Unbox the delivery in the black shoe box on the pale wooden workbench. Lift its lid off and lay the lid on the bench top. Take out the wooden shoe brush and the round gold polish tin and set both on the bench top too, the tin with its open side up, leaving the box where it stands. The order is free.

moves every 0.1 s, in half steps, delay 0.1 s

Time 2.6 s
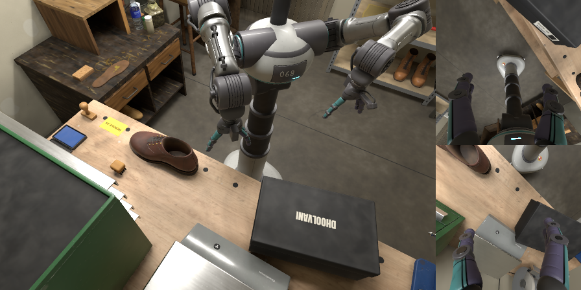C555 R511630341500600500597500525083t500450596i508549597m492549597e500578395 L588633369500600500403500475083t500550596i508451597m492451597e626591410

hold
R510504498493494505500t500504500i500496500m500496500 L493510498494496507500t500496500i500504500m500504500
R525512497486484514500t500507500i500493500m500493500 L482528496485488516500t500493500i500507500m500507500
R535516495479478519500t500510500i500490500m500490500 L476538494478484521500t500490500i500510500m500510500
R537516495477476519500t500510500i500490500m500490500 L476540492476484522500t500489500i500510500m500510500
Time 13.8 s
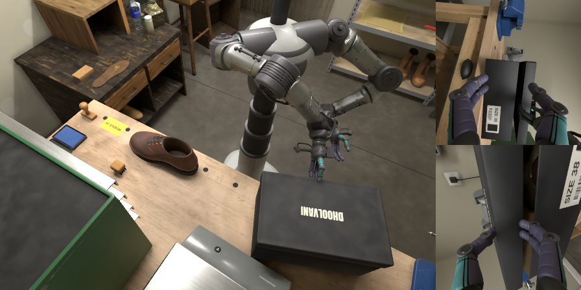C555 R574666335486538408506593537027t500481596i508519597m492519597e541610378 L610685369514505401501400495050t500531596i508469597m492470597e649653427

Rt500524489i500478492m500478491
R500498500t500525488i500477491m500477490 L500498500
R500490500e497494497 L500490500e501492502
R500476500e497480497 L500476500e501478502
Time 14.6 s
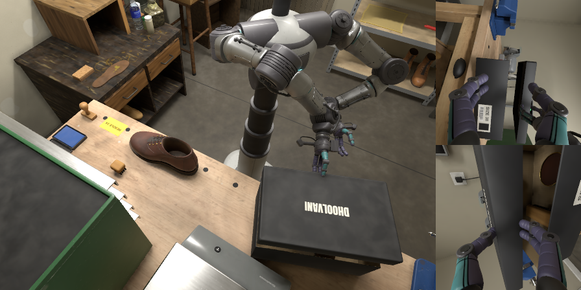C555 R574656335486538408506593537027t500481595i508519597m492519597e540603377 L610675369514505401501400495050t500531596i508469597m492470597e649646427

R500460500e500460500 L500460500e500460500
R500460500e500460500 L500460500e500460500
R498460501e500460500 L500462500e500460500
R498464501e502464499 L500464500e497462499
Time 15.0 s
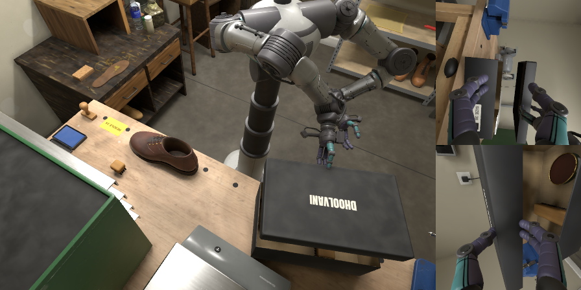C555 R574647335486538408506593537027t500481595i508519597m492519597e540593378 L610666369514505401501400495050t500531596i508469597m492470597e649636427

R500474500e504472499 L498474501e496468500
hold
L500498500
hold
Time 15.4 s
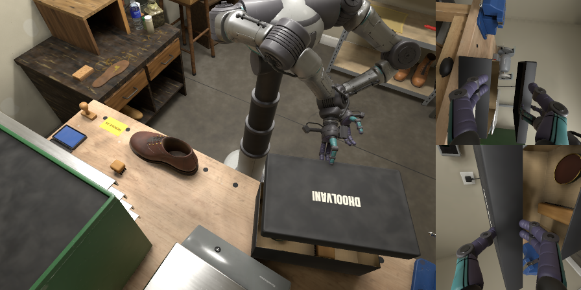C555 R574643335486537408506593537027t500481595i508519597m492519597e541587377 L610662369514505401501400495050t500531596i508469597m492470597e649630427

hold
hold
R456510502498506501500
R413524503496514501500
R400528501496516500500e462506478
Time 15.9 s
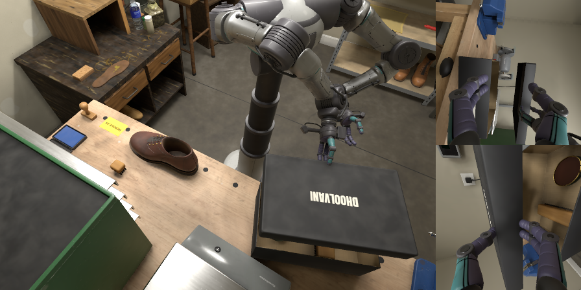C555 R570644335484537408506593537027t500481595i508519597m492519597e539587377 L610662369514505401501400495050t500531596i508469597m492470597e649630427

R400528501496516500500e457512476
R400528501496518501500
R401528503496516501500
R400526508496514501500
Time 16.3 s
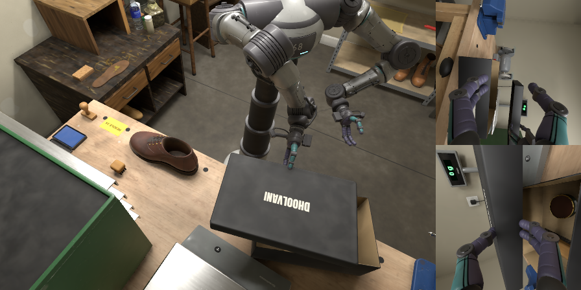C555 R548650336473534410510594533027t500481595i508519597m492519597e530588372 L610662369514505401501400495050t500531596i508469597m492470597e649630427

R400524512496514501500e458516484
R400520518496514501500i500476490m500476489e451514484
R400518525498512501500e448510487
R402514530500508500500e457504493
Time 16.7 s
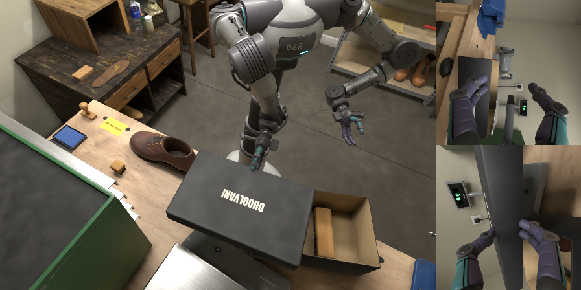C555 R525656338463532413513595529027t500481595i508519597m492519597e521591369 L610662369514505401501400495050t500531596i508469597m492470597e649630427

R405510536500508500500e473502497
R407506542e487504499
R408504545500504500500e502508499
R408504550500504500500e514518497
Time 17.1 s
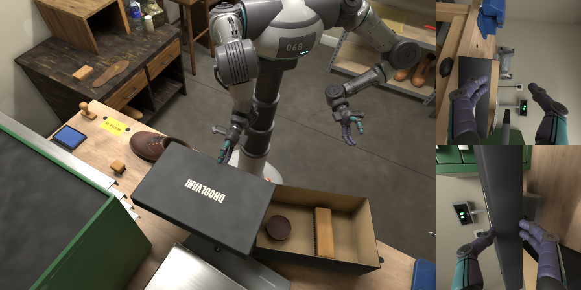C555 R504659346458532415514595528027t500481595i508519597m492519597e514592368 L610662369514505401501400495050t500531596i508469597m492470597e649630427

R408504550500504500500e518534496
R409502549500504500500e511544494
R409502549500504500500e498558494
R408502550500504500500e495574498
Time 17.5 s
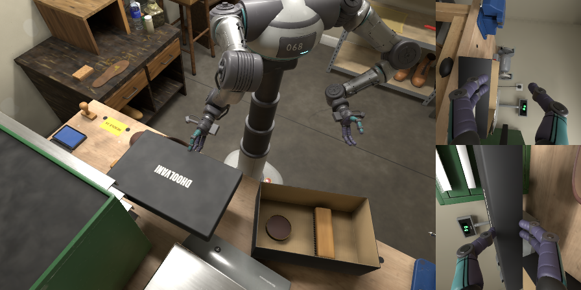C555 R483660357456532416515595529027t500481595i508519597m492519597e517599367 L610662369514505401501400495050t500531596i508469597m492470597e649630427

R408502550502504499500e486582503
R409500549e471584509
R409500549499502498500e461588517
R409500549501502497500e457590527
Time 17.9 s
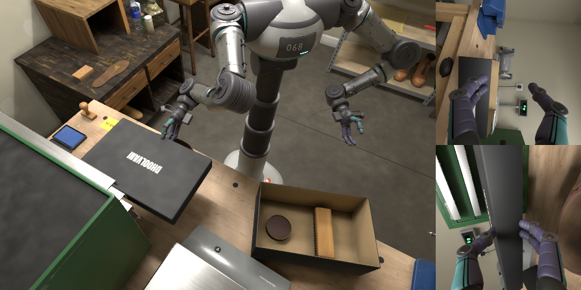C555 R463660368454533418516594529027t500481595i508519597m492519597e513616367 L610662369514505401501400495050t500531596i508469597m492470597e649630427

R409496549504504499500e449582534
R409492549504504499500e441572542
R411490548504502499500e436566552
R411488548505500496500e433560561
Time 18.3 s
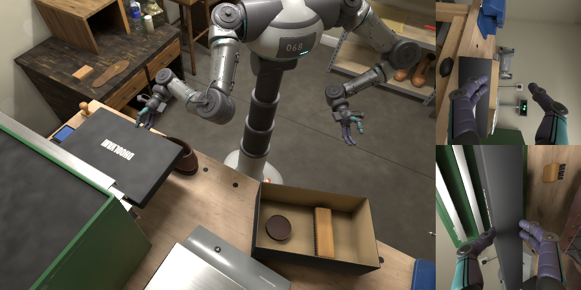C555 R443659379453536419518593531027t500481595i508519597m492519597e501635375 L610662369514505401501400495050t500531596i508469597m492470597e649630427

R411486548505500496500e432552568
R414484550506502498500t500524489e432540575
R416482549507502495500e432528579
R413480548507500495500e430516586
